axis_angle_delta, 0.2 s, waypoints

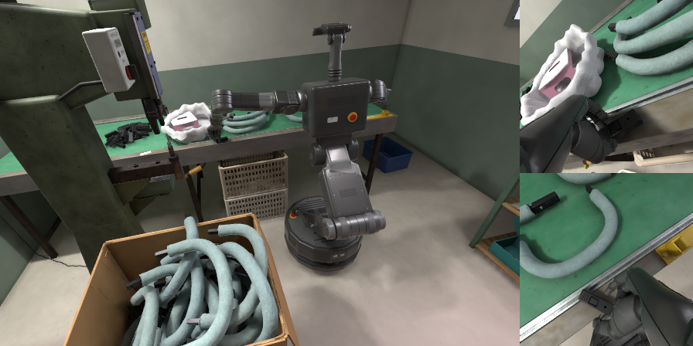R 404 -74 815, 0 66 -75, 50 -65 -57, 28, tips 15 17 125, 15 76 125, 6 44 74, -10 40 66, -22 39 59. L 371 616 767, 0 -1 -100, -95 -30 0, 22, tips 14 -28 124, 20 -64 126, 3 -65 125, -12 -57 122, -28 -60 109. Base. Camera -1124 541 1494, 82 -10 -57, -17 -98 -7

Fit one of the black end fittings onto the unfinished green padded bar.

right position: 0.8 -0.2 0.5; rotation: -0.07 -0.16 0.98 15.2; gripper: 4.7; thumb: 0.0 -1.5 0.0; index: 0.0 1.4 0.0; middle: 0.0 0.0 0.0; ring: 0.0 0.0 0.0; little: 0.0 0.0 0.0
left position: -0.1 -0.3 1.8; rotation: 0.30 -0.70 0.65 0.1; gripper: 0.7; thumb: 0.4 -2.8 -1.1; index: 0.0 1.9 -0.7; middle: 0.1 0.9 -0.4; ring: 0.0 0.0 0.0; little: 0.0 0.0 0.0
base: 0.0 0.0 0.0
